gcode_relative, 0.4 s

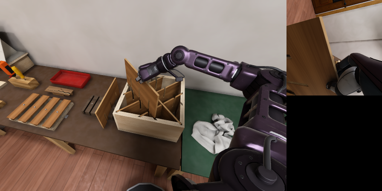R 513 -200 363, 61 12 -78, -15 99 4, 3, tips 13 30 104, 20 45 105, 6 45 105, -8 34 48, -17 32 45. Base. Head -24 49. Camera 122 -33 745, 60 -27 -76, -41 -91 0

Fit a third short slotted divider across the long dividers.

G91 G1 X-7.0 Y0.6 Z-12.3 A-0.3 B1.1 C0.0 S0.0
